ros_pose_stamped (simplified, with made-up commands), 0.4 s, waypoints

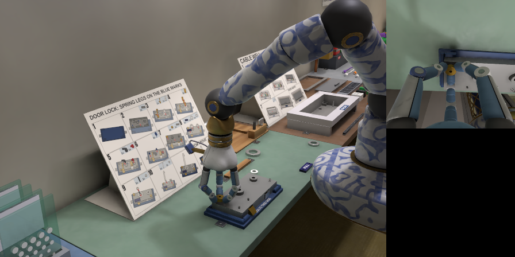R 426 240 872, 1 0 -100, -60 -80 0, 16, tips 0 -15 146, 14 9 146, -14 9 147. Base. Camera 71 1113 1426, 41 -84 -36, -90 -43 -2
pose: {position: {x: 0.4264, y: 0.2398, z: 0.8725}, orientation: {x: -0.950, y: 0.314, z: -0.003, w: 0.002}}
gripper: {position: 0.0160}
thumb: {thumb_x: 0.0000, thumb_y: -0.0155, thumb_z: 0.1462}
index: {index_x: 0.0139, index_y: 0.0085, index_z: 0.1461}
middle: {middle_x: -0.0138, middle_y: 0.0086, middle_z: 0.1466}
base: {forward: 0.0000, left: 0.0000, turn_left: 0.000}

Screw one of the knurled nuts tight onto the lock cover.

pose: {position: {x: 0.4253, y: 0.2399, z: 0.8735}, orientation: {x: -0.951, y: 0.309, z: -0.002, w: 0.001}}
gripper: {position: 0.0213}
thumb: {thumb_x: 0.0000, thumb_y: -0.0183, thumb_z: 0.1457}
index: {index_x: 0.0166, index_y: 0.0100, index_z: 0.1459}
middle: {middle_x: -0.0164, middle_y: 0.0103, middle_z: 0.1461}
base: {forward: 0.0000, left: 0.0001, turn_left: 0.000}
